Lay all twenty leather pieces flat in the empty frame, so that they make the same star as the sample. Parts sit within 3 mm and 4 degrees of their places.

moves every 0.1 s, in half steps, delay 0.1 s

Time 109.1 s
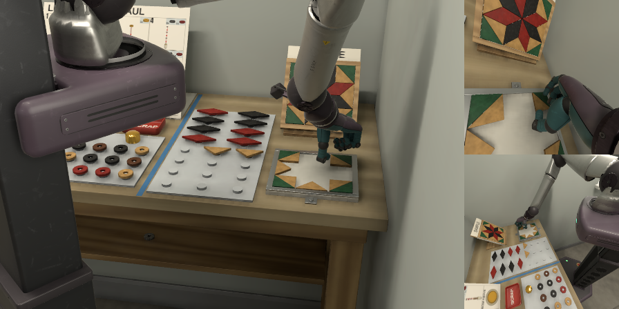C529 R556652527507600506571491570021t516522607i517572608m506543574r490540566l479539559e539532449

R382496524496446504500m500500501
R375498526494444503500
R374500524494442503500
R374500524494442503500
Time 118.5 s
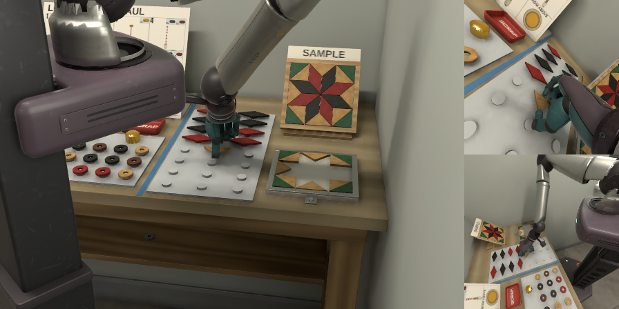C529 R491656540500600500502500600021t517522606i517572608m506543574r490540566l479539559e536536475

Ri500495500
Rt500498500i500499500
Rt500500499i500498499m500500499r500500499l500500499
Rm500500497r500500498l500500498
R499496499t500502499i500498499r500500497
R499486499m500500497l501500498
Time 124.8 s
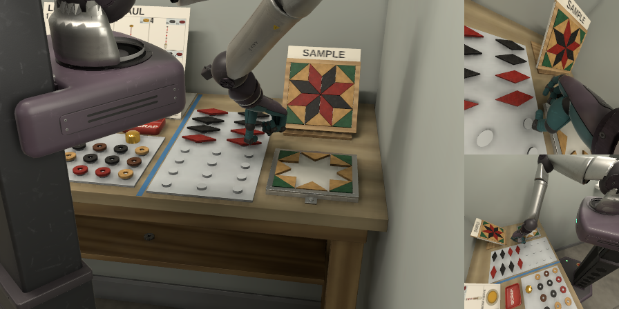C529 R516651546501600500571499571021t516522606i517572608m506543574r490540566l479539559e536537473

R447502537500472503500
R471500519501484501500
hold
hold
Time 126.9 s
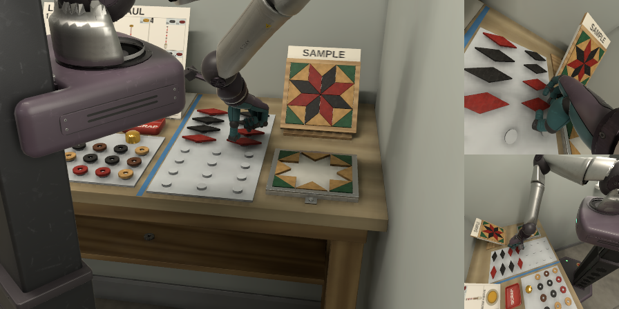C529 R508653552500600500558500581021t516522606i517572608m506543574r490540566l479539559e534538481

R499516499500502500500e501520499
Rt501505500i500495500
hold
R499500499i500495500
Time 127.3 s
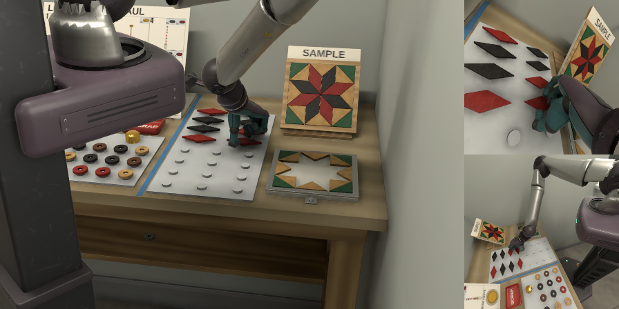C529 R508656553500600500559500581019t516523606i517571608m506543574r490540566l479539559e534541481

Rt500499500i500499500
Rt500500499i501497499m500500499r500500499l500500499
Rm500500497r500500497l500500498
R500498497t500503499i500497499l500500497
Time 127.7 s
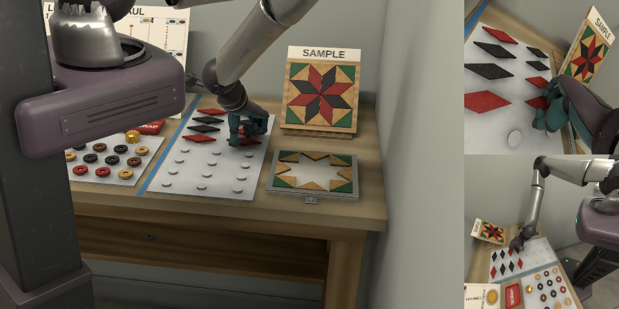C529 R508656553500600500559500581016t517524607i517568608m506543574r490540566l479539559e534542481

R500488497i500497499m500500497r500500497
R503476494m500500497r500500497l500500498
R515468480500512500500m500500497r500501498l500501498
R529466461501526499500t500502499r500501498
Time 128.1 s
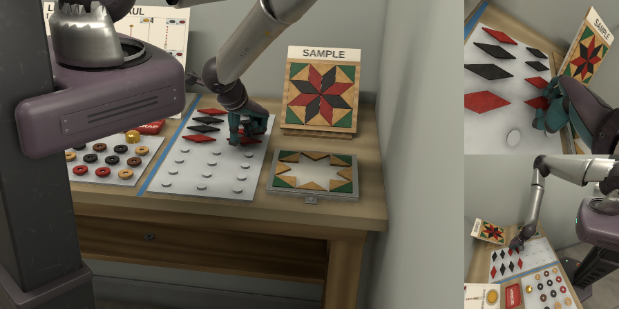C529 R508655552500600500559500581016t517524607i517568608m506543570r490540562l479539556e534540481

R551476435501542499500e517490448
R567486417501556499500e521502433
R578494405501564499500e520510428
R580498401501566499500e517510428
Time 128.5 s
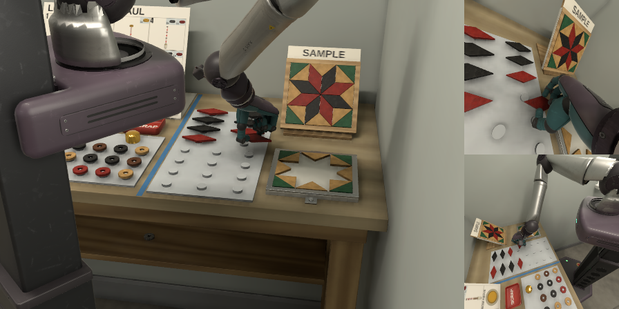C529 R515651544501600501575499567016t517524607i517568608m506543568r491541560l479540555e536537474

R580500401500568497500e514508434
R581500400500568497500e510506438
R580500401500568497500e508506437
R580500401500566497500e505504439
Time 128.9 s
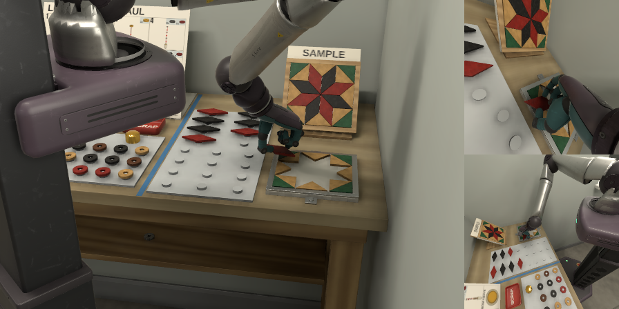C529 R529650527502600501595498532016t517524607i517568608m506543568r491541560l479540555e539539462

R574502407500564497500e504506444
R568506415499558496500e502512451
R551508435500544497500
R536510454499532499500
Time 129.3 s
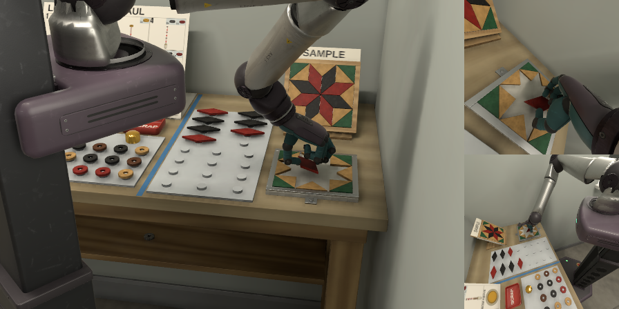C529 R542651511504600500600496495016t517524607i517568608m506543568r491541560l479540555e540540451

R519508474
R507504487499508499500
hold
hold
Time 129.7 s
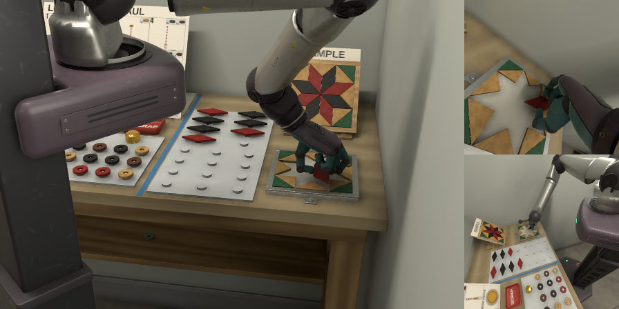C529 R547652505504600499598496481016t517524607i517568608m506543568r491541560l479540555e540541448

hold
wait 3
R499498501
hold
hold
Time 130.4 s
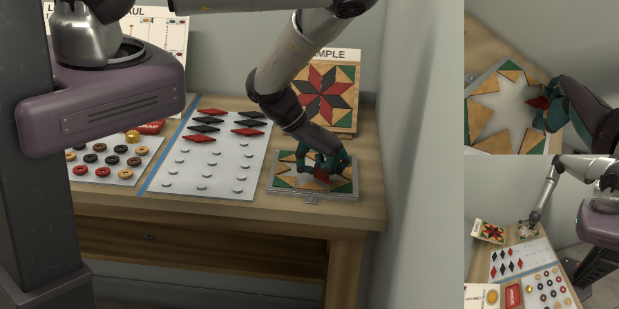C529 R547652505505600499598495481016t517524607i517568608m506543568r491541560l479540555e540542448

hold
R497508500500500497500
R497516500499500493500
R496520498499500493500
R497516500
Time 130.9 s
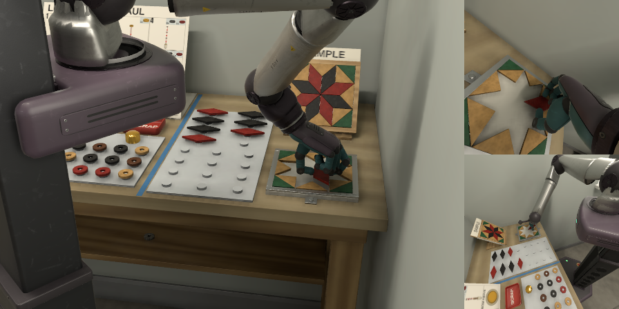C529 R547654506506600499598494481016t517524607i517568608m506543568r491541560l479540555e540543450

R499510499
R499506499m500501499
Rt500501500i500499500m500500499
Rt500499500i500501500m500499500
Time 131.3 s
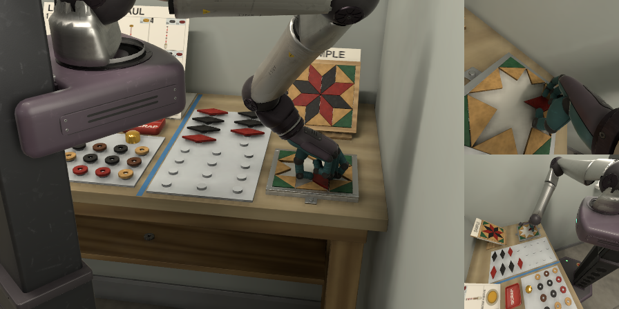C529 R547656506508600499598492481016t517524607i517568608m506543568r491541560l479540555e540545451

Rt500496501i500503500m500499501
hold
Rt500498500i500503500m500500502r500500502l500500502
hold
